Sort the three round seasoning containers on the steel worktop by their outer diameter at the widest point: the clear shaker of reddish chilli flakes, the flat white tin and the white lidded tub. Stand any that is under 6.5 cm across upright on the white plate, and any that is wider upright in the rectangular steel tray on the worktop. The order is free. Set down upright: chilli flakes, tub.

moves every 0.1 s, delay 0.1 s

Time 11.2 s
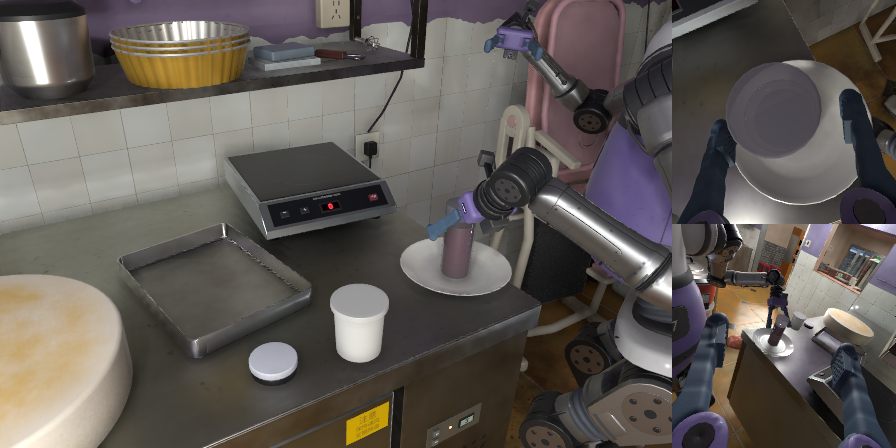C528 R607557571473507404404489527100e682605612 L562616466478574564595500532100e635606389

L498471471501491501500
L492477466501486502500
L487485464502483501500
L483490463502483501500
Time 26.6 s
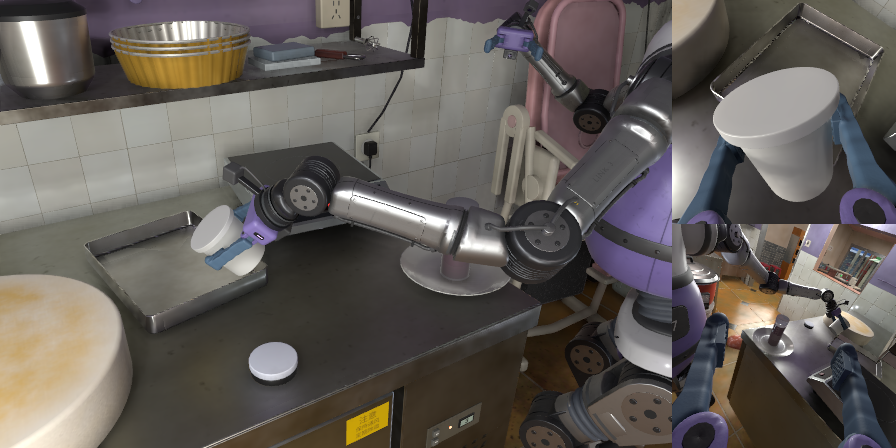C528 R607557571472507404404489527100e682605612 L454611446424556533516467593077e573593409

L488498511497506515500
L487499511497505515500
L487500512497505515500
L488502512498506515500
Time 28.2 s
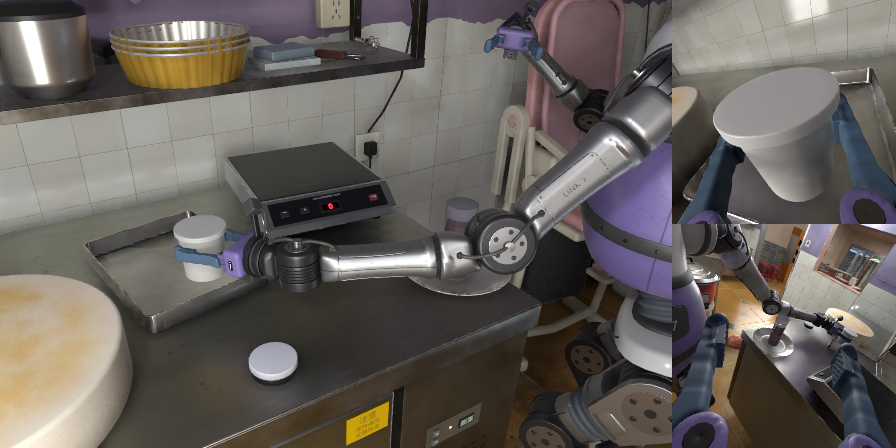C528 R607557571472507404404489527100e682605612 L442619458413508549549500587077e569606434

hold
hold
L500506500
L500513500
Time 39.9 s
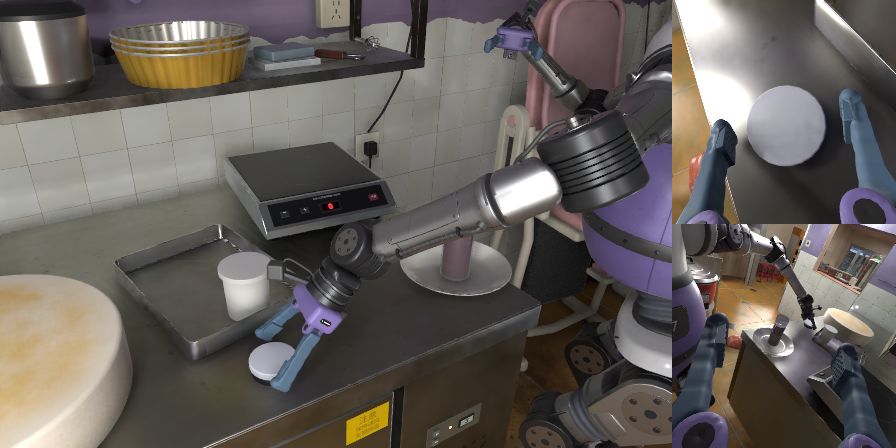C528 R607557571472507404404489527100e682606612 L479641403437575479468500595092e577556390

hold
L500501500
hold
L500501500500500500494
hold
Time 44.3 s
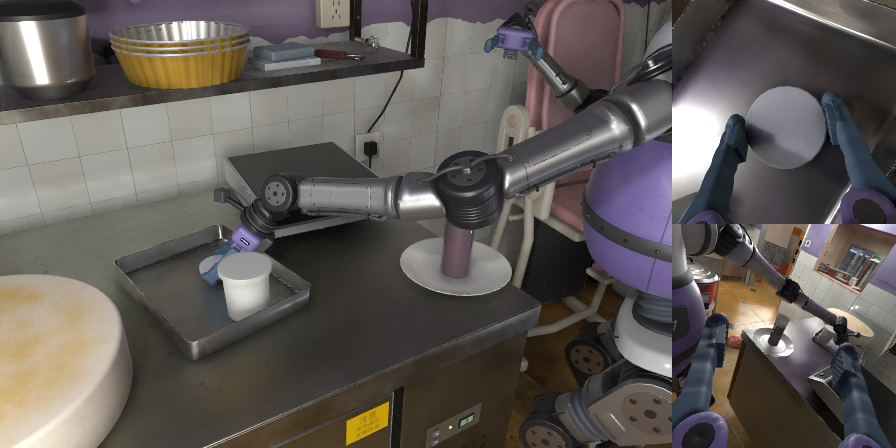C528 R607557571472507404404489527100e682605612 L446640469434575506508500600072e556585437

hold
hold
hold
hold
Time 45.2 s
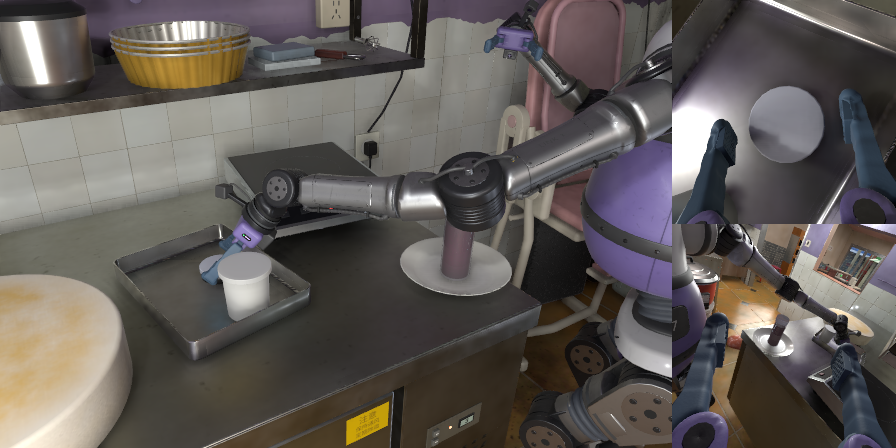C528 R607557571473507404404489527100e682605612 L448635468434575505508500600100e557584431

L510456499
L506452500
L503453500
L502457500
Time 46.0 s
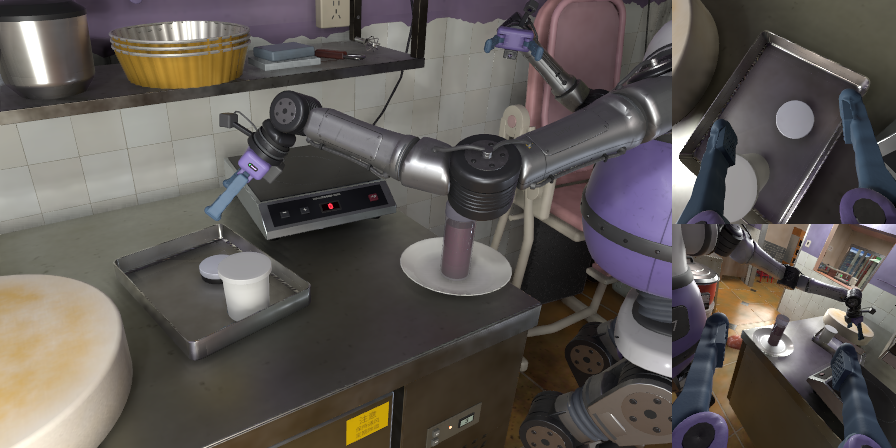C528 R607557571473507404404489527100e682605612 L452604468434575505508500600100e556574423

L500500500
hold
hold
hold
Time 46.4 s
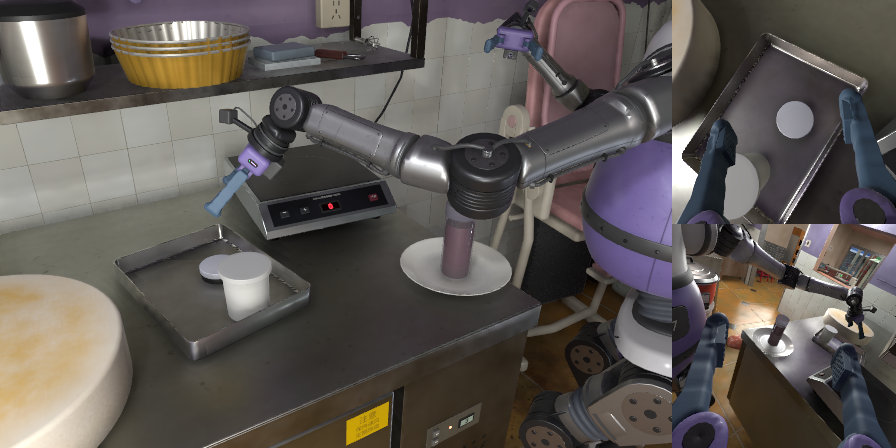C528 R607557571473507404404489527100e682605612 L452603468434575506508500600100e556574423

hold
hold
hold
hold
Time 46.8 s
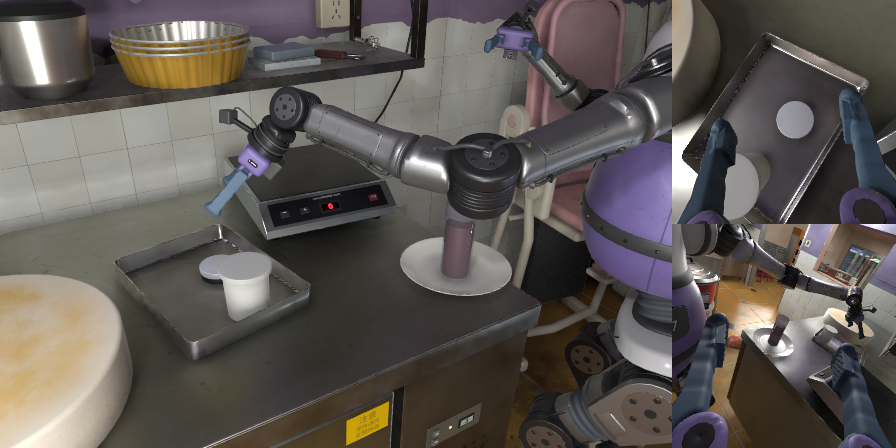C528 R607557571472507404404489527100e682605612 L452603468434575505508500600100e556574423

done
